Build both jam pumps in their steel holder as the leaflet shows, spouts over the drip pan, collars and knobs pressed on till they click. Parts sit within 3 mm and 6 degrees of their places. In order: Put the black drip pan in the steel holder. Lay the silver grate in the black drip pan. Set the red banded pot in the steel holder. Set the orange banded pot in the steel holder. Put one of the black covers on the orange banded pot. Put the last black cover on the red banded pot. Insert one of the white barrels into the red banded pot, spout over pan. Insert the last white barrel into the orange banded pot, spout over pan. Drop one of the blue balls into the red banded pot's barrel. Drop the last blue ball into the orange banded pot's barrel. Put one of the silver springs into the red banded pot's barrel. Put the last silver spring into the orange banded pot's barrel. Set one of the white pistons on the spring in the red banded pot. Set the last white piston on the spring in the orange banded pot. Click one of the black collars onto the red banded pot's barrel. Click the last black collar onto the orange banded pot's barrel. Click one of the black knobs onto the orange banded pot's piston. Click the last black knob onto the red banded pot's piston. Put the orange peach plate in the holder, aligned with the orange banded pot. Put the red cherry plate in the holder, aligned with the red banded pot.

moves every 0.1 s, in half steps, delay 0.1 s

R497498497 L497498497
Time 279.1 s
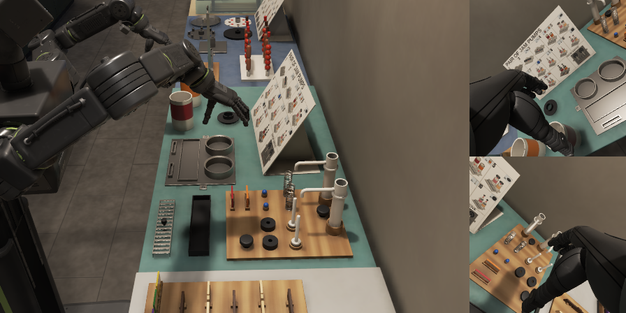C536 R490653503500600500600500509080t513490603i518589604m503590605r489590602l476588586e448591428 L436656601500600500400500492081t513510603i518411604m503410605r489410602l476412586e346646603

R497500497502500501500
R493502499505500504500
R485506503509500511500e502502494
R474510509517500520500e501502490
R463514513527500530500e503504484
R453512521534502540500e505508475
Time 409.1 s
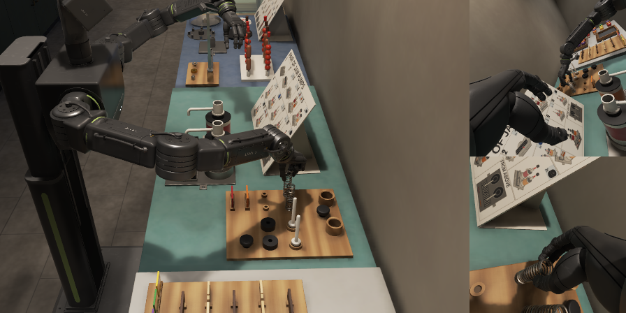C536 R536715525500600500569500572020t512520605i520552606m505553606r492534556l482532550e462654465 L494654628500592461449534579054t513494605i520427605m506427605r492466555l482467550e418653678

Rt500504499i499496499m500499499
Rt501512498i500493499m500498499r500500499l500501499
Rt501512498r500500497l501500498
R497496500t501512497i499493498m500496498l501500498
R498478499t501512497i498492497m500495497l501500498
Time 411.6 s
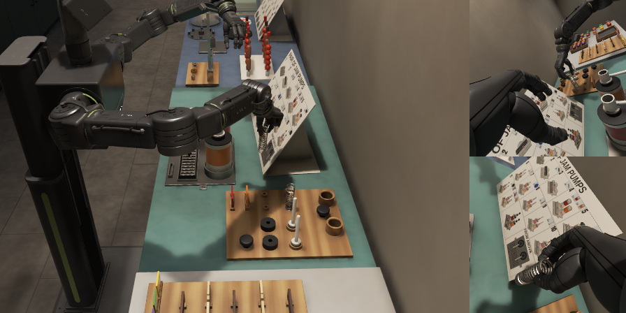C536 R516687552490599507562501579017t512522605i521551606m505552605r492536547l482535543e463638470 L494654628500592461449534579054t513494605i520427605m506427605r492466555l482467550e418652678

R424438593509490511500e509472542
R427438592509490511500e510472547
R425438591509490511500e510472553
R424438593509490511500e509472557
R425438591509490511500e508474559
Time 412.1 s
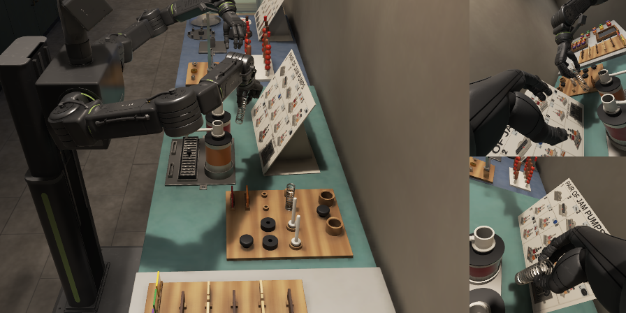C536 R500674573481598512555501583017t512521605i521551606m505552605r492536547l482535543e465631480 L494654628500592461449534579054t513494605i520427605m506427605r492466555l482467550e418653678

R426440590509490511500e507476563
R437454577508490509500
R451478558506492508500
R472498534
R486504514
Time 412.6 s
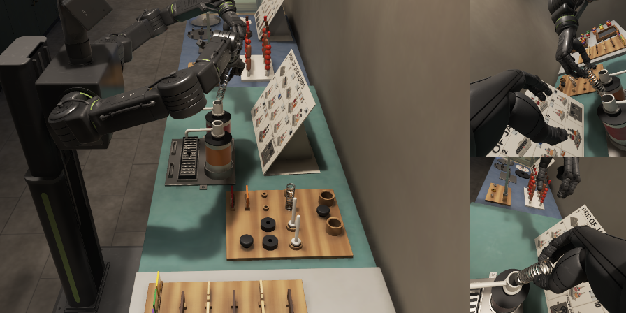C536 R487666589474596515550500587017t512521605i521551606m505552605r492536547l482535543e466627490 L494654628500592461449534579054t513494605i520427605m506427605r492466555l482467550e418653678

hold
hold
hold
hold
R497508497
R497518497498500499500
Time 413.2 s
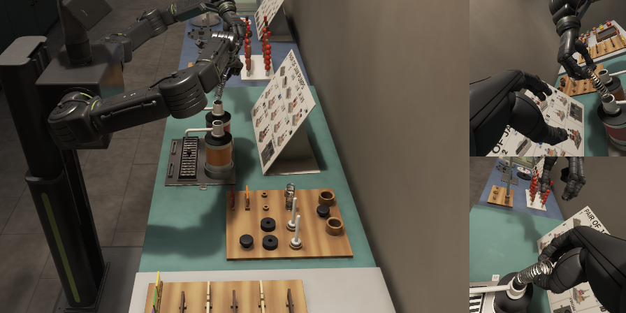C536 R487667590474595515550500587017t512521605i521551606m505552605r492536547l482535543e466628490 L494654628500592461449534579054t513494605i520427605m506427605r492466555l482467550e418652678

R498520496
R500514497i497489496
R501508496500500497500
R501502496498500496500
R493498499493500486500
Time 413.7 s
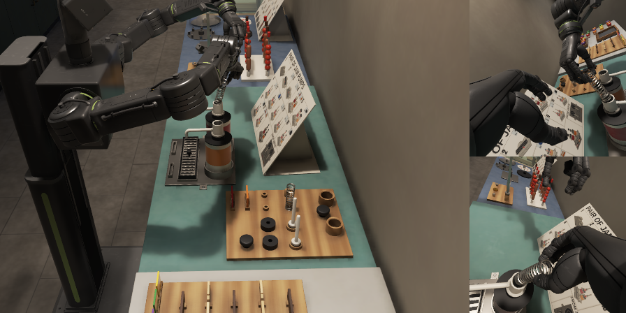C536 R487670589475596514550500587017t512521605i520551606m505552605r492536547l482535543e466629490 L494654628500592461449534579054t513494605i520427605m506427605r492466555l482467550e418652678

R482496506488500477500
R474498509485500471500e480444527
R471500512483500470500
R472504511485500471500
R475510511485500474500
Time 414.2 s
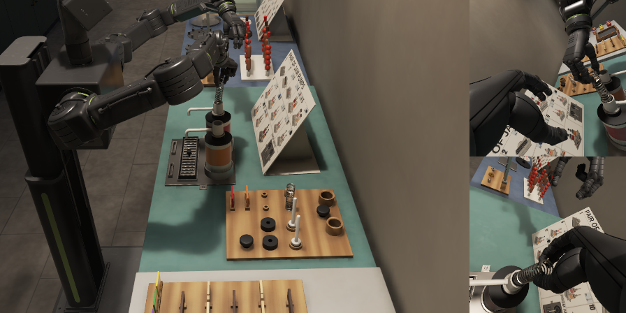C536 R484670591492600505550500587017t512521605i519551606m505552605r492536547l482535543e463621494 L494654628500592461449534579054t513494605i520427605m506427605r492466555l482467550e418653678

R482520506491500482500
R489528504495500490500
R493540499
R496550499
R497556497
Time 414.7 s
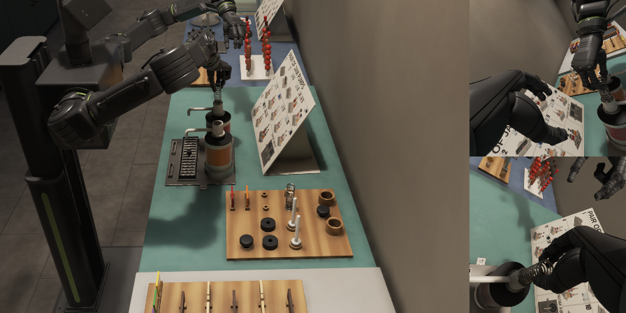C536 R482678592502600499550500587017t512521605i519551606m505552605r492536547l482535543e461617499 L494654628500592461449534579054t513494605i520427605m506427605r492466555l482467550e418653678

R498554499e509518511
R498536499
R497518497
R497504497
hold
